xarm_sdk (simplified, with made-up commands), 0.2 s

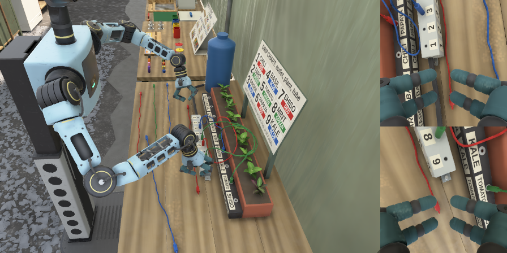R 512 -219 80, 32 8 -94, 91 -31 28, 17, tips 19 -16 109, 19 16 109, -19 16 109, -19 -16 109. L 503 260 89, 21 -42 -88, -95 12 -28, 17, tips 19 16 109, 19 -17 109, -19 -17 109, -19 17 109. Base. Camera 377 -958 926, 9 77 -63, 100 -9 3
right.set_servo_cartesian([511.8, -219.4, 80.5, 163.2, -10.0, 73.9])
right.set_gripper_position(127)
right.move_thumb(18.6, -16.5, 109.1)
right.move_index(18.6, 16.4, 109.0)
right.move_middle(-18.6, 16.3, 108.7)
right.move_ring(-18.6, -16.2, 109.0)
left.set_servo_cartesian([503.5, 260.1, 88.8, -162.1, -22.1, -104.4])
left.set_gripper_position(130)
left.move_thumb(18.6, 16.4, 109.2)
left.move_index(18.6, -16.8, 109.1)
left.move_middle(-18.6, -16.6, 109.2)
left.move_ring(-18.6, 16.8, 108.9)
base.move(0.0, 0.0, 0.0)

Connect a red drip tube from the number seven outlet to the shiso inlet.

right.set_servo_cartesian([505.0, -217.5, 48.4, 173.9, -3.6, 85.7])
right.set_gripper_position(128)
right.move_thumb(18.6, -16.5, 109.2)
right.move_index(18.6, 16.6, 109.1)
right.move_middle(-18.6, 16.3, 108.8)
right.move_ring(-18.6, -16.3, 109.2)
left.set_servo_cartesian([509.9, 294.9, 52.1, -167.5, -8.4, -97.4])
left.move_thumb(18.6, 16.5, 109.3)
left.move_ring(-18.6, 16.8, 109.0)
base.move(-0.1, 0.1, 0.0)
